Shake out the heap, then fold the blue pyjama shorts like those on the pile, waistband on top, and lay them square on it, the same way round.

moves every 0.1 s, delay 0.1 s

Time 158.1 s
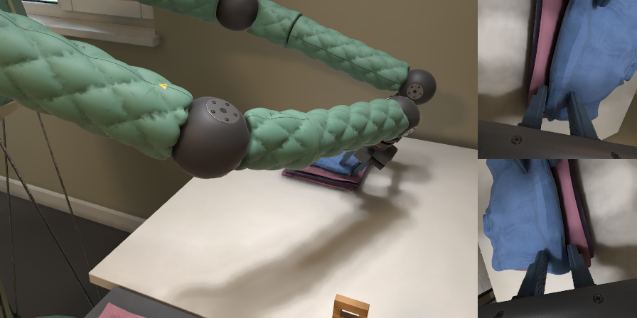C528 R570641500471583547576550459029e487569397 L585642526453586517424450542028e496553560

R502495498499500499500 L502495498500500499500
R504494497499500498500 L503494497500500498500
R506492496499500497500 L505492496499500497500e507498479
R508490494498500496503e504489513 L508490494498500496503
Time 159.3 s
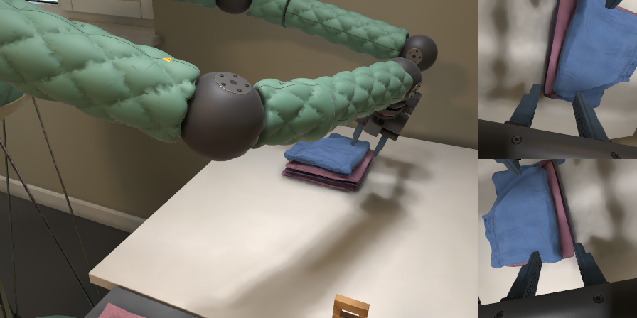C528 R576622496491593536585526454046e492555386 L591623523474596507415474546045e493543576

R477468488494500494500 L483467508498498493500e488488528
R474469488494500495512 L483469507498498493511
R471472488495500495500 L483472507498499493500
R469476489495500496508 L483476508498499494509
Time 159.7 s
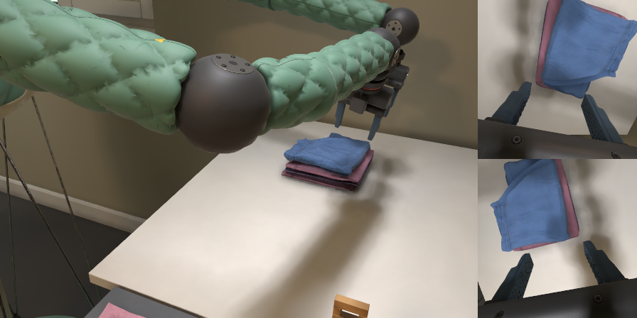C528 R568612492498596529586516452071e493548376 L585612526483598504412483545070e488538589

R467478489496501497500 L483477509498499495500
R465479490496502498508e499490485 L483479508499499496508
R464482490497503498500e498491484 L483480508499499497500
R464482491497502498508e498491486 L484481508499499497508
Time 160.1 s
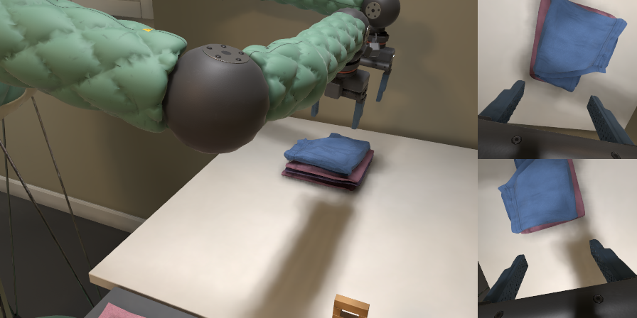C528 R554603488503597523586509449087e492543365 L579604530491600502411491544087e480535600

R463484491497502499500e498493488 L484483507499499497500
R462485492497502499508 L485485507500499497507
R462487491497503499500 L485487507500499497500
R461489492497503498507 L485489507500499497508
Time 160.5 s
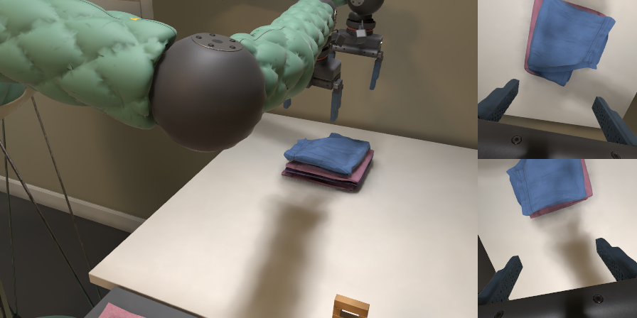C528 R539597485507598519584504446103e490538357 L573597534495600501410495542102e474532609

R460492493497502498500 L485492507499499497500
R462494493497502499500 L487493506499500497500e493497508
R476496495498501500500 L492495503500500498500e498499502
R490498498 L497497500500500499500e503503496
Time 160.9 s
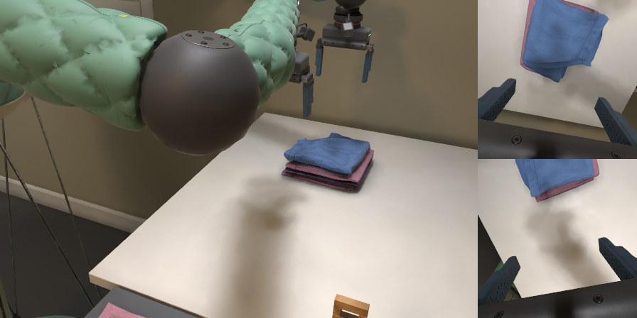C528 R523594482510598514582500443110e489536351 L567594537500600500409500542110e468530616

Le505504494
R500500499500500500500
hold
hold
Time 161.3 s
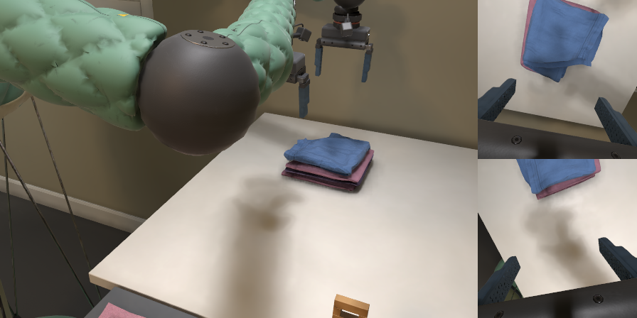C528 R524595482510598514582500443110e489536351 L568595537500600500409500542110e468530616

hold
R497497499 L497497499
R497497499 L497497498
L497497498
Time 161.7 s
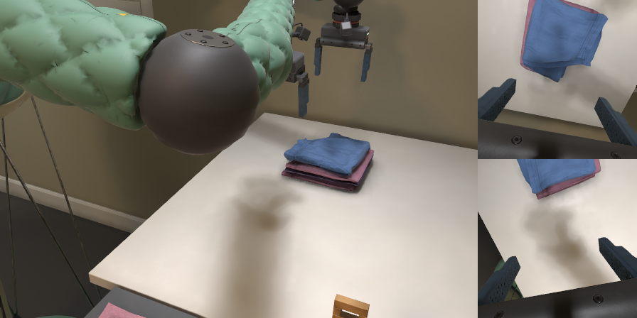C528 R523594482510598514582500443110e489536351 L567594537500600500409500542110e468530616

hold
hold
hold
hold
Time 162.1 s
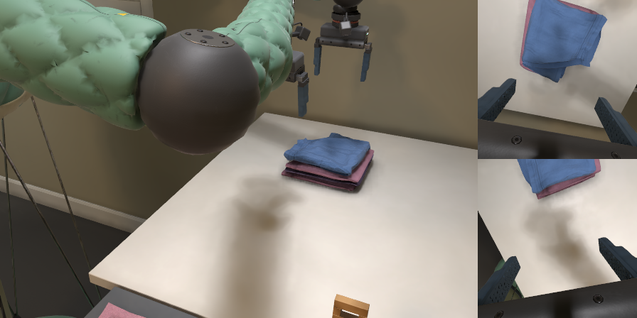C528 R523594482510598514582500443110e489536351 L567594536500600500409500542110e468530616

hold
hold
hold
hold
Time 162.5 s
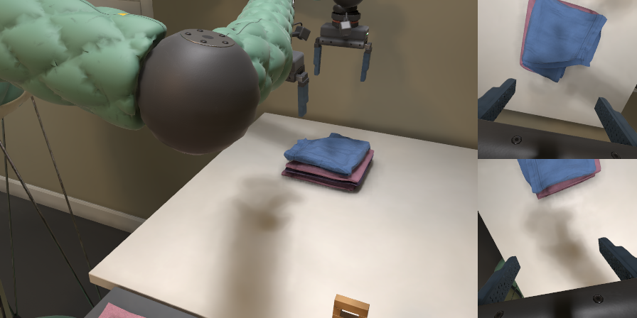C528 R523594482510598514582500443110e489536351 L567594536500600500409500542110e468530616

done
